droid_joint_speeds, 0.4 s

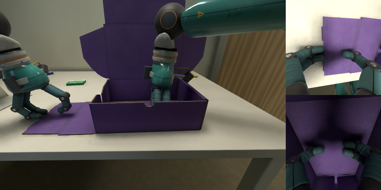R joints 93 41 -72 92 -99 79 67, 502 -36 4, -1 11 -99, -100 -5 0, 42, tips 0 -30 129, 12 30 130, -12 29 130. L joints 64 74 -49 110 -100 71 -39, 486 259 4, 12 -19 -97, 4 -98 20, 42, tips 0 30 129, 12 -29 130, -12 -29 128. Torso joints 414. Base. Head 0 24. Camera 191 0 198, 91 0 -41, 0 -100 0

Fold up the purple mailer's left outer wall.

[0.00, 0.00, 0.00, 0.00, 0.00, 0.00, 0.00, 0.62, 0.000, 0.000, 0.000, 0.000, 0.000, 0.000, 0.000, 0.000, 0.000, 0.01, -0.01, 0.00, 0.01, -0.01, 0.01, 0.02, 0.66, 0.000, 0.000, 0.000, 0.000, 0.000, 0.000, 0.000, 0.001, 0.003, 0.000, 0.000, 0.000, 0.000, 0.00, 0.00]
